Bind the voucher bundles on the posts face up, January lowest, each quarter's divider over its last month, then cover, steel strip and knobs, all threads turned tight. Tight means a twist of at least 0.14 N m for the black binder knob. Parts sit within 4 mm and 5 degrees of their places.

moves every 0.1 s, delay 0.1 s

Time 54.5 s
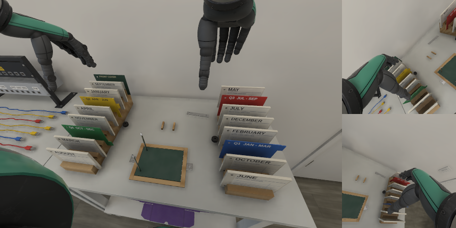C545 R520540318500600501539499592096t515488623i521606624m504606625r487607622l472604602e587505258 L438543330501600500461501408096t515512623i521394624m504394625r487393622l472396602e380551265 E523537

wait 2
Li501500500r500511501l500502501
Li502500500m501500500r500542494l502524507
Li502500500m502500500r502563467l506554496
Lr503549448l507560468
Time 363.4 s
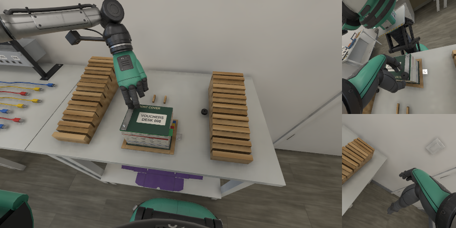C554 R615556299500600501514499599096t515488623i521606624m504606625r487607622l472604602e627538197 L470584324500600501460500592034t515478624i524428626m506429625r490460566l479460559e405527293 E508545

L518501503500481501500
L518501503500481501500
L518501503500481501500
L518501503499481501500
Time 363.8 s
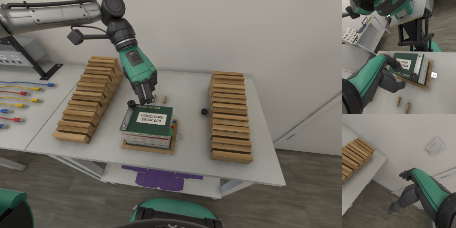C554 R615556299500600501514499599096t515488623i521606624m504606625r487607622l472604602e627538196 L477583326498600500438499578034t515478624i524428626m506429625r490460566l478461560e405525293 E508545

L518501503499480501500
L518501503500480501500e501495500
L518501503500481501500
L518501503499481501500
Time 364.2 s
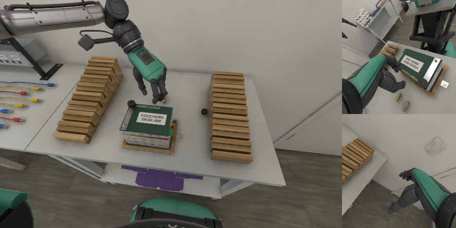C554 R615556299500600501514499599096t515488623i521606624m504606625r487607622l472604602e627538197 L485583327496600497418498557034t515478624i524428626m506429625r490460566l478461560e406525293 E508545

L518502503499481500500
L518502504499481500500
L517501503499481500500
L517501503499481501500e504492501
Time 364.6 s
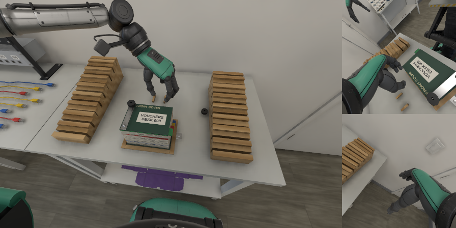C554 R615555299500600501514499599096t515488623i521606624m504606625r487607622l472604602e627538197 L493584328496600494406498533034t515478624i524428626m506429625r490460566l478461560e407524293 E508545

L517501503499481500500e505490501
L518501503499481500500
L518501503499480500500
L517502503499480500500
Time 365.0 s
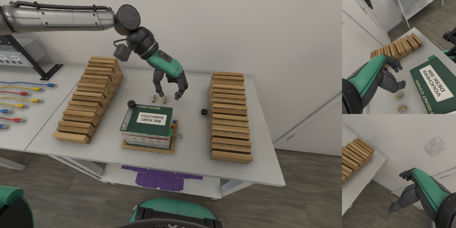C554 R615556299500600501514499599096t515488623i521606624m504606625r487607622l472604602e627538197 L500585330498600491400498506034t515478624i524428626m506429625r490460566l478461560e409521294 E508545

L517501504500481500500
L517501503499481500500
L517501503499480500500e515481502
L517501503499480500500e517477501
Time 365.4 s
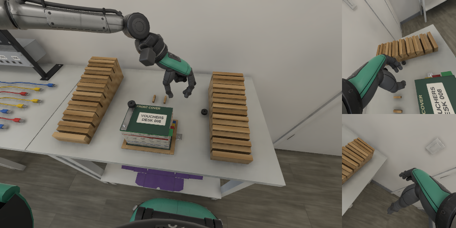C554 R615556299500600501514499599096t515488623i521606624m504606625r487607622l472604602e627538197 L508585331500599489403498478034t515478624i524428626m506429625r490460566l478461560e412517295 E508545

L518501504499481500500e520477501
L517500504499481499500e518482501
L517501503499480499500e517488502
L517500503499480499500e517492503
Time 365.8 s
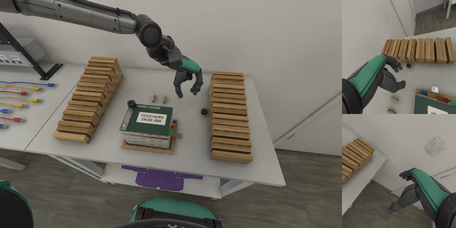C554 R615556299500600501514499599096t515488623i521606624m504606625r487607622l472604602e626538197 L515586333504599487412497452034t515478624i524428626m506429625r490460566l478461560e420508296 E508545

L517502503499481499500e518497505
L518501504499480499500e519495504
L518502503499480499500
L517503503500480499500
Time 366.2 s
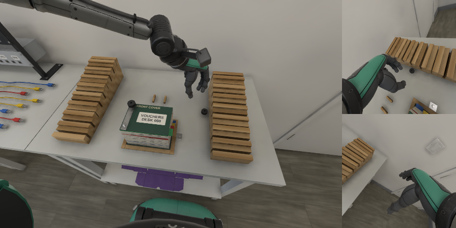C554 R615556299500600501514499599096t515488623i521606624m504606625r487607622l472604602e627538197 L523586334509599487429497430034t515478624i524428626m506429625r490460566l478461560e427505297 E508545

L516504503500480499500
L515506503500480498500
L513510502499480498500
L510513501499480498500e522503504
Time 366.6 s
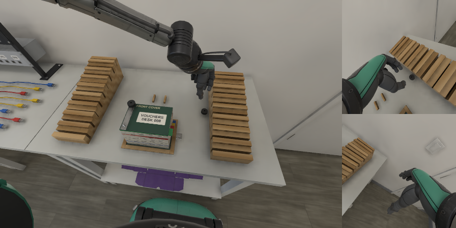C554 R615556299500600501514499599096t515488623i521606624m504606625r487607622l472604602e626538197 L530588335514598489451497413034t515478624i524428626m506429625r490460566l478461560e437503298 E508545

L506516501500481498500
L503517500500481499500e513514507
L501518499500481499500e509521509
L501517499500481498500e506523509
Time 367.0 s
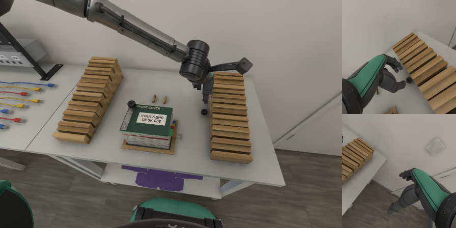C554 R615556299500600501514499599096t515488623i521606624m504606625r487607622l472604602e626538197 L533595336519598492477497403034t515478624i524428626m506429625r490460566l478461560e445506301 E508545

Re500501501 L500516499500483498500e505525508
L500513499500486499500e504523507
L500506500e501514504
L500502500500498500500e501504501
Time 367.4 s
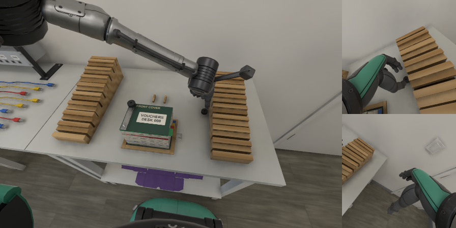C554 R615556299500600501514499599096t515488623i521606624m504606625r487607622l472604602e627538197 L533602336522598497502496400034t515478624i524428626m506429625r490460566l478461560e447516304 E508545

Le501500500
hold
hold
hold
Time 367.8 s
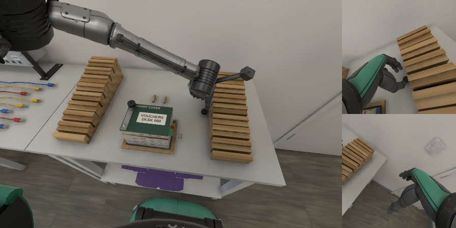C554 R615556299500600501514499599096t515488623i521606624m504606625r487607622l472604602e627538197 L533602336522598497504496400034t515478624i524428626m506429625r490460566l478461560e447517304 E508545

L501515497e499518504
L503529495e500530506
L502532496e500535506
L501522499e498527503
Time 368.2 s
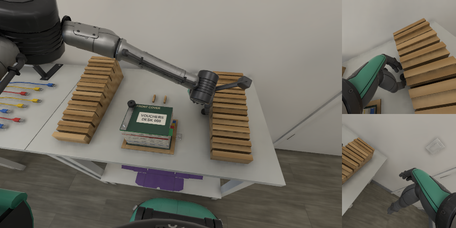C554 R615556299500600501514499599096t515488623i521606624m504606625r487607622l472604602e627538197 L534610335522598497503496400034t515478624i524428626m506429625r490460566l478461560e447523305 E508545

L500513500
hold
hold
Lt500497500i500504499m500502500
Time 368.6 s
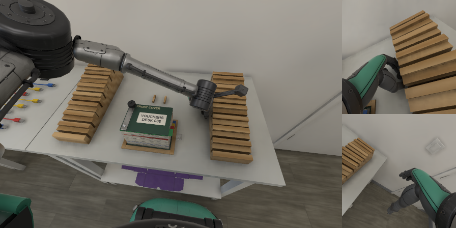C554 R615556299500600501514499599096t515488623i521606624m504606625r487607622l472604602e627538197 L534615335522598497504496400034t515478624i524428626m506429625r490460566l478461560e447531306 E508545

R500500500 Lt500495500i500507499m500504500
Li500506500m500504500
Lt500496500i500504500m500504500
Lt500496500i500504500m500504500
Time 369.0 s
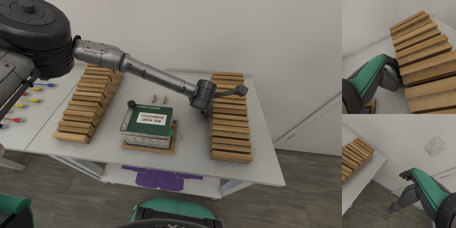C554 R615556299500600501514499599096t515488623i521606624m504606625r487607622l472604602e627538196 L534615335522598497504496400025t515473624i524435625m506433625r490460566l478461560e447531306 E508545

Lt500496500i500505500m500504500
Lt500501500m500499500
Lt500495498i499501499m500501499
Lt501486496i498504498m500505498r500500497l501499498
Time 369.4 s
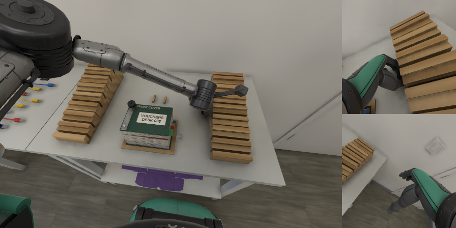C554 R615556299500600501514499599096t515488623i521606624m504606625r487607622l472604602e627538197 L534615335522598497504496400022t515473625i524438626m506435625r490460566l478461560e447531306 E508545

Lt502484496i499505498m500506498
Lt501487497i499506498r500500497l501499497
Lm499507498r500500497
Li499507498r500500497l500500498
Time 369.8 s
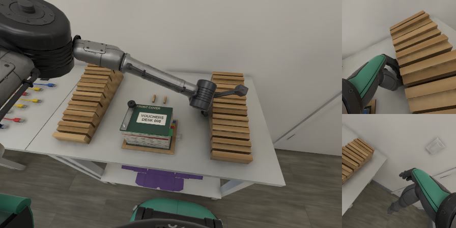C554 R615556299500600501514499599096t515488623i521606624m504606625r487607622l472604602e627538197 L534615335522598497504496400019t515470624i524437625m507435625r490460563l479460557e447531306 E508545

Lr500500497l500500498
Lt502487496r500500497l500500498
L500501500t502486496l500499498
L500497500m500507497r500499497l500499498
